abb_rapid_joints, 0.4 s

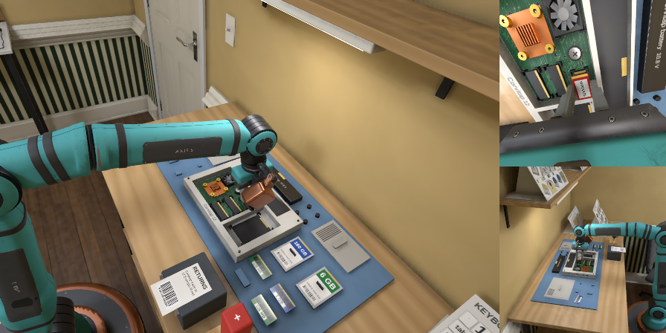R joints 24 3 96 0 81 82, 640 -254 63, 0 0 -100, 96 -28 0, 29. Base. Camera 135 -617 743, 60 44 -67, 65 -75 8
MoveAbsJ [23.6,3.4,95.6,-0.1,80.8,82.5], vmax, fine, tool0;
g_MoveTo 28.8;
Set_base [0.0,0.0,0.0];

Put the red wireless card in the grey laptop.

MoveAbsJ [23.5,3.3,95.7,-0.1,80.8,82.6], vmax, fine, tool0;
g_MoveTo 21.0;
